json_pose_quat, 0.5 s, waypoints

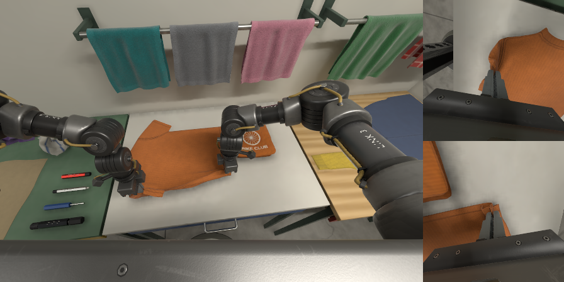R 442 -68 893, -5 -1 -100, -99 -13 5, 4. L 342 274 936, -5 -1 -100, 99 13 -5, 3. Base. Head 0 54. Camera 123 0 1558, 58 0 -81, 0 -100 0
{"right": {"position": [0.442, -0.068, 0.893], "rotation": [0.019, 0.753, -0.658, -0.017], "gripper": 0.004}, "left": {"position": [0.342, 0.274, 0.936], "rotation": [0.015, -0.658, -0.752, 0.018], "gripper": 0.003}, "base": [0.000, 0.000, 0.000], "head": [0.000, 0.950]}

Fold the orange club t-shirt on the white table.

{"right": {"position": [0.459, -0.065, 0.900], "rotation": [0.044, 0.752, -0.657, -0.039], "gripper": 0.002}, "left": {"position": [0.401, 0.282, 0.956], "rotation": [0.037, -0.657, -0.752, 0.044]}}
